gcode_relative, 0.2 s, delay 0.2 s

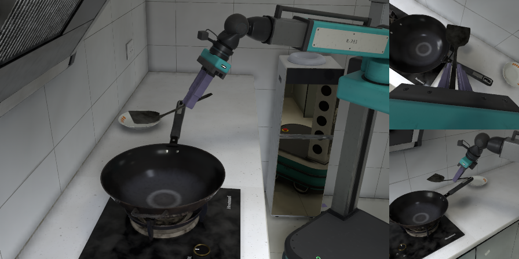R 761 -254 265, 51 -20 -84, -34 -94 2, 19. Camera 1480 657 719, -57 -70 -43, -78 63 1

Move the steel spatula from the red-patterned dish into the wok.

G91 G1 X25.7 Y49.9 Z-3.9 A0.2 B0.5 C4.1 S0.0
